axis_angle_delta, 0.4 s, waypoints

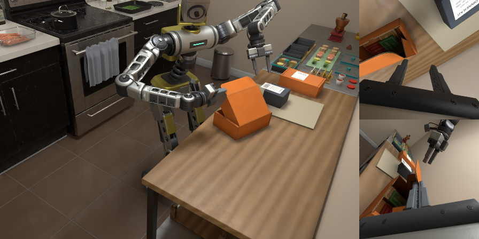R 427 -103 1041, 0 100 0, 37 0 93, 2. L 441 142 1088, 47 0 -88, 52 81 28, 50. Base. Camera 1255 -1028 1684, -64 53 -56, 60 80 7

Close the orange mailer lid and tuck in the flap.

right position: -0.5 0.0 -2.1; rotation: 0.00 -1.00 0.00 29.1; gripper: 0.0
left position: 0.5 -7.5 -0.5; rotation: 0.30 0.46 -0.83 32.7; gripper: 8.2
base: 0.0 0.0 0.0
